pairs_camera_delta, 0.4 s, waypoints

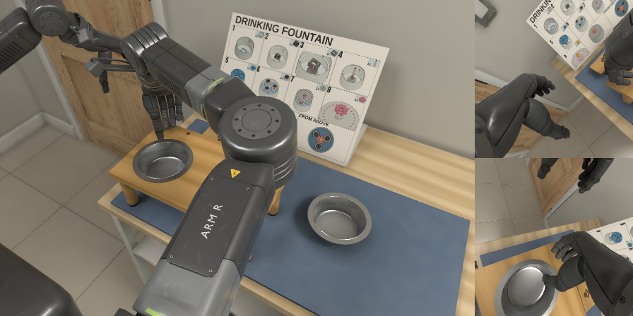R -173 -65 802, 7 88 46, -15 -45 88, 45, tips 15 19 125, 20 82 125, 4 76 125, -12 75 122, -27 76 110. L -277 -193 871, 3 70 71, -71 51 -48, 85, tips 15 3 125, 21 -97 126, 4 -96 126, -13 -97 121, -28 -96 106. Base. Camera 681, -2 -70 -71

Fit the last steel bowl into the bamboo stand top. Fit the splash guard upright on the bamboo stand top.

R: position x=+145 y=+10 z=-57 rotation rx=+5.7 ry=-4.0 rz=-1.5 grip=-4 thumb thumb_x=+0 thumb_y=+0 thumb_z=+0 index index_x=+1 index_y=-8 index_z=+0 middle middle_x=+0 middle_y=-1 middle_z=+0 ring ring_x=+0 ring_y=+0 ring_z=+0 little little_x=+0 little_y=+0 little_z=+0 | L: position x=+150 y=+15 z=-29 rotation rx=-0.2 ry=-5.0 rz=-5.0 grip=-1 thumb thumb_x=+0 thumb_y=+0 thumb_z=+0 index index_x=+0 index_y=+0 index_z=+0 middle middle_x=+0 middle_y=+0 middle_z=+0 ring ring_x=+0 ring_y=+0 ring_z=+0 little little_x=+0 little_y=-2 little_z=+0 | base forward=+0 left=+0 turn_left=+0.0
